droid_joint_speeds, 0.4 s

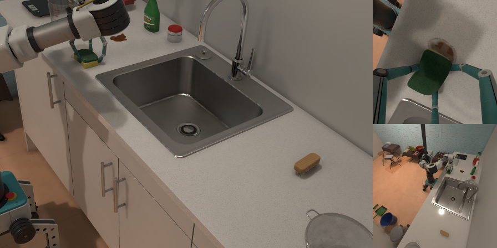R joints 123 32 -101 125 108 -80 89, 479 -31 928, 0 0 -100, 100 2 0, 65, tips 0 -39 200, 33 20 200, -33 20 200. Torso joints 246. Base. Camera -216 -1502 1852, 50 62 -60, 81 -58 8

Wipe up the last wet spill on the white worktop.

[0.05, -0.11, 0.07, -0.33, 0.13, -0.12, -0.20, 0.72, 0.000, 0.000, 0.000, 0.000, 0.000, 0.000, 0.000, 0.000, 0.000, 0.001, 0.000, 0.000, 0.000]
